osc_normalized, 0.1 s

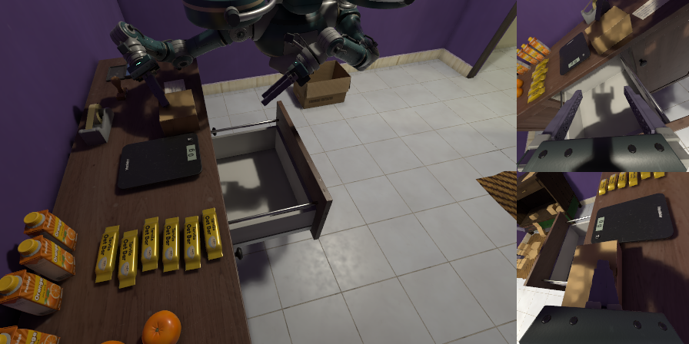R 274 -488 877, 71 33 -63, 6 -91 -41, 0. L 350 -185 888, 4 -80 -60, -89 24 -39, 80. Camera 993 -358 1343, -62 14 -77, 24 97 -2

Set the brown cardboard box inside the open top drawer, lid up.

[0.005, 0.073, 0.000, 0.004, 0.014, 0.050, 0.99, 0.000, 0.000, 0.000, 0.000, 0.000, 0.000, -1.00]
